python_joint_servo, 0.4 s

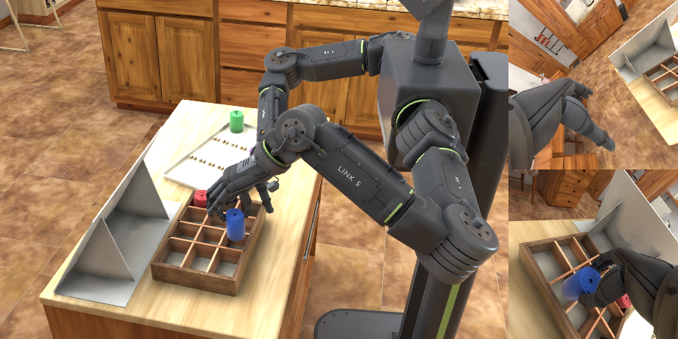R joints 79 9 -107 98 38 -71 92, 474 80 902, -2 -1 -100, 98 22 -3, 44, tips 13 10 104, 20 67 105, 5 66 105, -8 35 49, -18 34 45. L joints 121 93 -93 121 85 -82 27, 422 402 1192, 0 0 -100, -100 0 0, 81, tips 13 10 103, 18 -89 104, 3 -90 105, -11 -90 102, -24 -88 86. Torso joints 779. Base. Camera 341 1166 1809, 6 -82 -57, -100 -9 1
right.servo_j([1.376, 0.162, -1.867, 1.719, 0.669, -1.243, 1.606])
right.gripper.move(0.044)
right.move_thumb(0.013, 0.010, 0.104)
right.move_index(0.020, 0.067, 0.105)
right.move_middle(0.005, 0.066, 0.105)
right.move_ring(-0.008, 0.035, 0.049)
right.move_little(-0.018, 0.034, 0.045)
left.servo_j([2.108, 1.626, -1.626, 2.103, 1.487, -1.428, 0.479])
left.gripper.move(0.081)
left.move_thumb(0.013, 0.010, 0.103)
left.move_index(0.018, -0.089, 0.104)
left.move_middle(0.003, -0.090, 0.105)
left.move_ring(-0.011, -0.090, 0.102)
left.move_little(-0.024, -0.088, 0.086)
torso.move(0.779)
base.move(0.000, 0.000, 0.000)

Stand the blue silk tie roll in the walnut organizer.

right.servo_j([1.351, 0.155, -1.880, 1.711, 0.612, -1.233, 1.630])
right.gripper.move(0.029)
right.move_thumb(0.013, 0.016, 0.104)
right.move_index(0.020, 0.065, 0.105)
right.move_middle(0.005, 0.063, 0.104)
right.move_ring(-0.008, 0.035, 0.050)
right.move_little(-0.017, 0.034, 0.045)
left.servo_j([2.107, 1.627, -1.626, 2.103, 1.488, -1.428, 0.478])
